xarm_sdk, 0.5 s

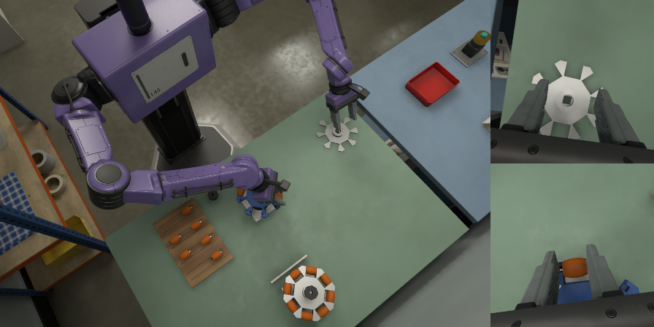R 581 50 103, 41 35 -84, 65 -76 0, 35. L 526 393 105, 50 -7 -87, -14 -99 0, 57. Base. Camera 755 -202 1133, -30 21 -93, 64 76 -3
right.set_servo_cartesian([581.3, 49.9, 102.8, 179.9, -32.6, 40.8])
right.set_gripper_position(315)
left.set_servo_cartesian([526.4, 392.9, 104.8, 179.8, -30.1, -8.0])
left.set_gripper_position(515)
base.move(0.0, 0.0, 0.0)

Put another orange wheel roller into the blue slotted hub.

right.set_servo_cartesian([580.3, 48.5, 124.6, 179.9, -32.6, 40.3])
right.set_gripper_position(314)
left.set_servo_cartesian([526.4, 392.8, 104.9, 179.8, -30.1, -8.1])
